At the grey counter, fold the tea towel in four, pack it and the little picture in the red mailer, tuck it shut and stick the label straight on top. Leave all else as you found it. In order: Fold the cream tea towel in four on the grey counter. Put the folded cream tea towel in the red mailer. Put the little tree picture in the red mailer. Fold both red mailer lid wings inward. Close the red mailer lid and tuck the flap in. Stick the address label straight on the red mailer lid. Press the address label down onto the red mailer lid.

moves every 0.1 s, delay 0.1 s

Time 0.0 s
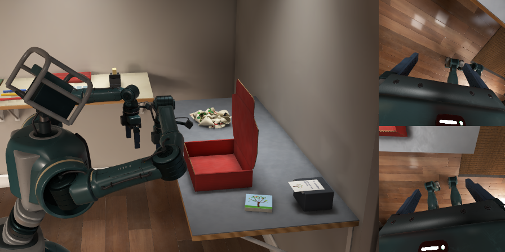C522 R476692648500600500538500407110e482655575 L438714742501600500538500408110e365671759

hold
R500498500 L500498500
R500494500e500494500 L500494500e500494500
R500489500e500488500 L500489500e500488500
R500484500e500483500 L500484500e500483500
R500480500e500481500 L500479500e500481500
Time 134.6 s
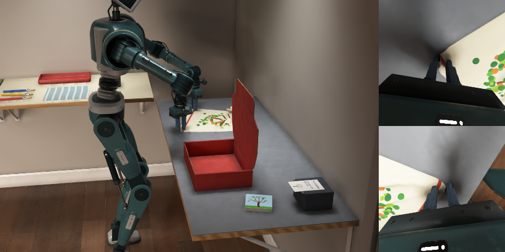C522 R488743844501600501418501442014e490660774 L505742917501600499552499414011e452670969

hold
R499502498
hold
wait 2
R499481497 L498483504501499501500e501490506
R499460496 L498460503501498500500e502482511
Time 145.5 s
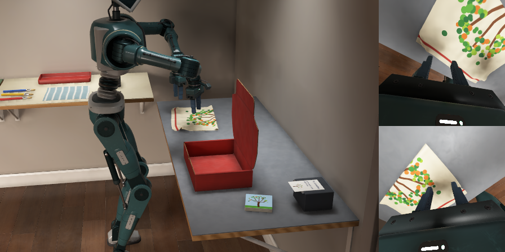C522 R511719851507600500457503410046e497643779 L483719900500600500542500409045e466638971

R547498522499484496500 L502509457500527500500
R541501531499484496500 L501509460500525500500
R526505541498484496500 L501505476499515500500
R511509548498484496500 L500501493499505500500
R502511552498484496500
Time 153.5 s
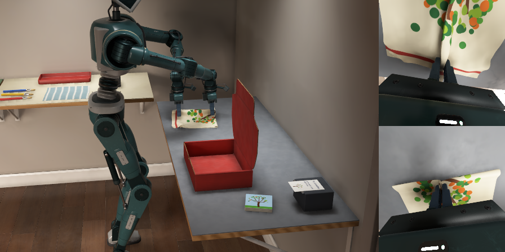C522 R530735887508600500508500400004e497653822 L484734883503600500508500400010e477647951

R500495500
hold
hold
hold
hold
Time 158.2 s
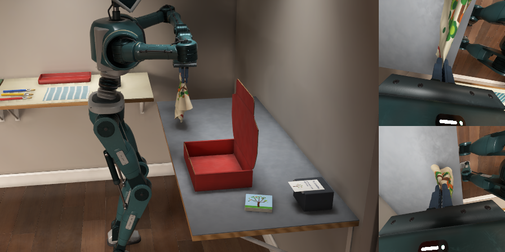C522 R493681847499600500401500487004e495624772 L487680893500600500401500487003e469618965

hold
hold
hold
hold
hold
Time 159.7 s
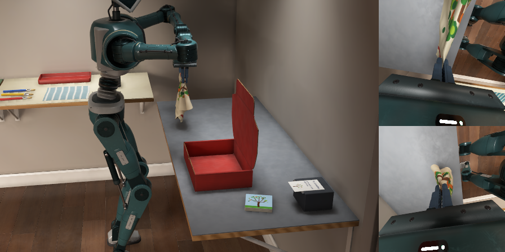C522 R493681847500600500401500487004e495624772 L487680893500600500401500487003e469618965

hold
hold
hold
hold
hold
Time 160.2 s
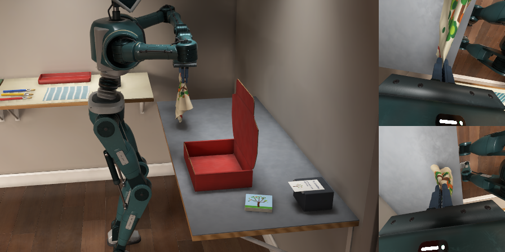C522 R493681847500600500401500487004e495624772 L487680893500600500401500487003e469618965

hold
hold
hold
hold
hold
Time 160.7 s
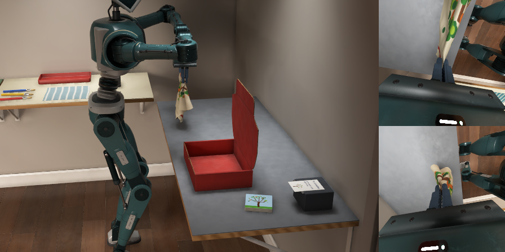C522 R493681847500600500401500487004e495624772 L487680893500600500401500487003e469618965

hold
hold
hold
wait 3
R503519501500500498500 L503519501501500499500
R506538501500500497500 L506538501501500497500
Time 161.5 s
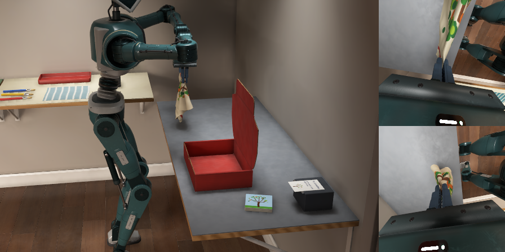C522 R493681847500600500401500487004e495624772 L487680893500600500401500487003e469618965

R508543501501500498500e502519502 L507545501500500497500
R509542502501500497500e501517503 L509543502500500497500e503513500
R513540503501500497500 L513541503501500497500e505520496
R519538503501500497500e502509502 L519538503501500497500e505524494
R526535504501500497500e501518506 L526535504500500497500e504519493
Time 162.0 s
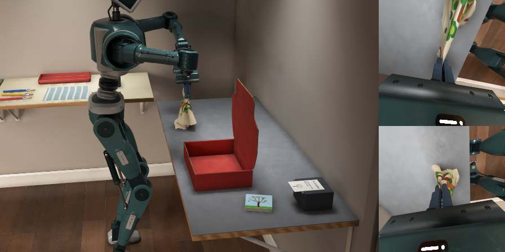C522 R499705848505600501401505487004e497635775 L494705894505600501401505487003e473631963

R531529505500500497500 L531530505500500497500
R535524505500500497500 L535524505501500497500
R538521506501500497500 L538521506501500497500
R538522505501500497500 L538522507500500497500
R537524505501500497500 L536524506500500497500
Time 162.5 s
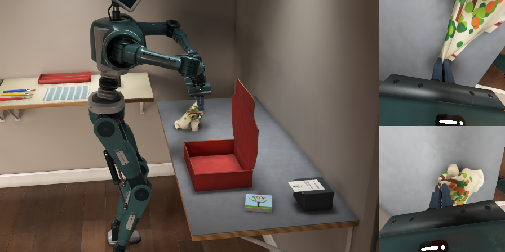C522 R516719850510600501401510487004e497642779 L511719896510600502401510487003e475638958

R535527505501500497500 L534527505501500496500
R533529505501500496500 L532529505501500496500e507516482
R531531505500500496500 L530531505500500497500e506517481
R527530505500500497538 L527530505500500497539
R516518503 L516519503
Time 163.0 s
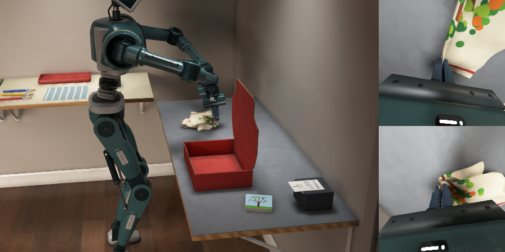C522 R535734853515599502402516487004e498651789 L530734898515599502402515487003e478647949

R505505501
hold
hold
hold
R500498500 L501498500
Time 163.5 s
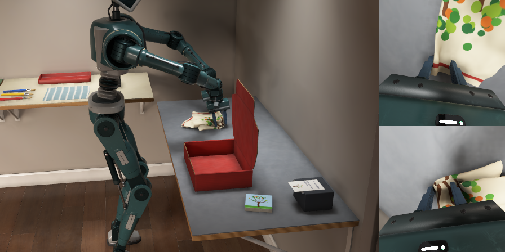C522 R539739853517599502402517487042e498654792 L534739899517599502402517487042e479650946

R502488501 L502488500
R504477502 L503477501
R505472502 L504472502
R502472500500502500500 L503472503500501500500
R491469493501509502500 L491472507501507502500
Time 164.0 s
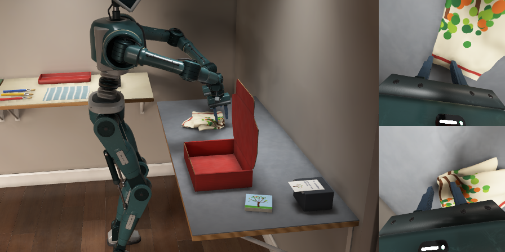C522 R541729854517599502402517487042e499648790 L535729899517598502402517487042e479644950

R478468486502516505500 L477473510502515504500e492478522
R469472484502519506500 L469477510502521505500e490479523
R463477485501519507500e495487476 L464484508502526506500e488485523
R459483486500520507500e494489479 L460494504502528507500e490493518
R456489487500520506500 L458501500501528507500e491496513
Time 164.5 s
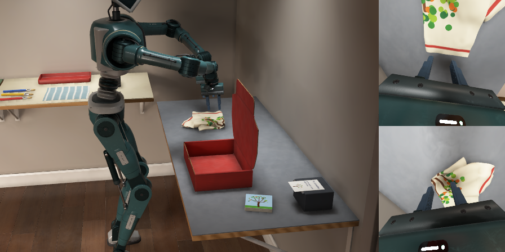C522 R526714847509600501402508519042e497640776 L520717904510599501403510524042e473635962

R455492488500520506500 L458505498501528507500
R457494489500519506500 L461506498500526507500
R473497494500511505500 L476504498500516504500
hold
R500501500499501501500 L500501500500501501500
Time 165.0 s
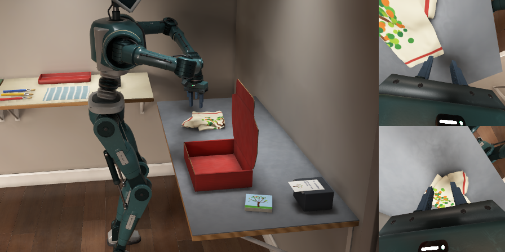C522 R506710842500600501411500546042e494640769 L502719904501600500421500561042e470635965

hold
R500500500500500500500
L500503500
L501519502500502500500
L502537505500505500500
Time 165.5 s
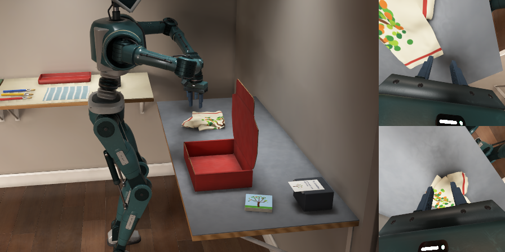C522 R507711842500600500412500547042e494640770 L502720904500600500421500561042e470636965

L501546506500506500500
L501544506500505500500e502520492
L501532503
L501519501500501499500
L500509500
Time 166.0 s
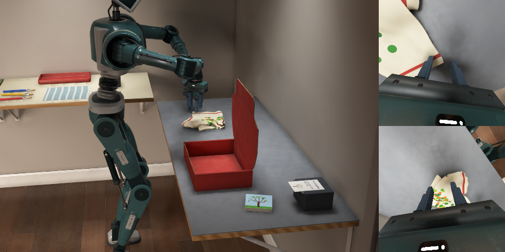C522 R507711842500600500412500547042e494640770 L503741906499600500426499567042e472646961

L499504501
L499504501500500501460
L499504501500500501460
L498504501501499501460
hold
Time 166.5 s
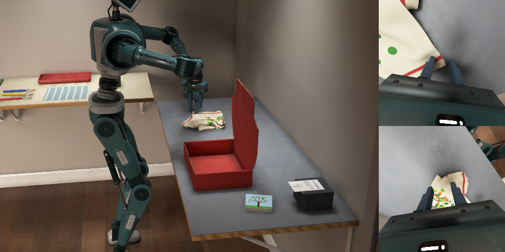C522 R507711842500600500412500547042e494640770 L504742906501600499427501568031e471647961

hold
hold
hold
hold
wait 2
L505485502
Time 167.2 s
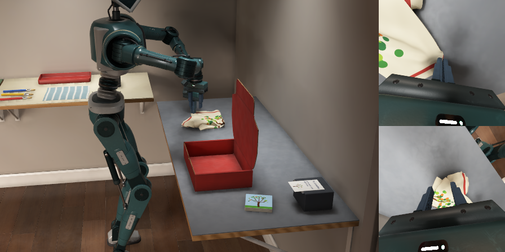C522 R507711842500600500412500547042e494640770 L504742906501600500426501568002e471647961

L513467503500499501500
L520458502500498500500
L522459501
L527463503500498500500e505480497
L532468504
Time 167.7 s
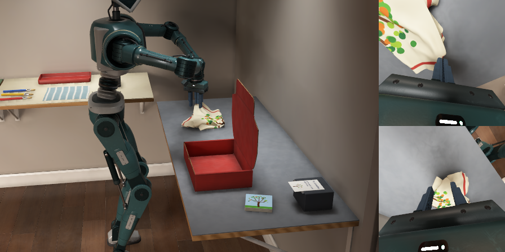C522 R507711842500600500412500547042e494640770 L513724907500600500425500566002e473637962

L537474504500498501500
R500501504 L540480505
R500505523500503500500 L543486506501498500500
R501508542500506500500 L544492506
R502510551500506500500 L544500506500499499500
